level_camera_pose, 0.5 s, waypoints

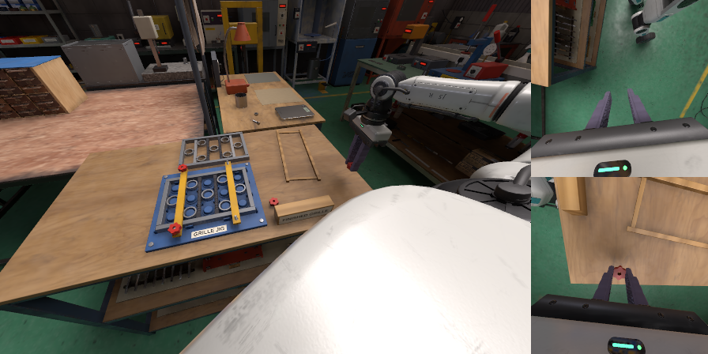R 305 408 475, 0 100 0, -12 0 99, 27. L -483 310 -177, 0 100 0, 60 0 -80, 38. Base. Head -43 45. Camera 1336, 0 70 71, 100 0 0
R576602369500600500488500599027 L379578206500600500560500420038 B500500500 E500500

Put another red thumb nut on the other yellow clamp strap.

R547597372500600500437500578000
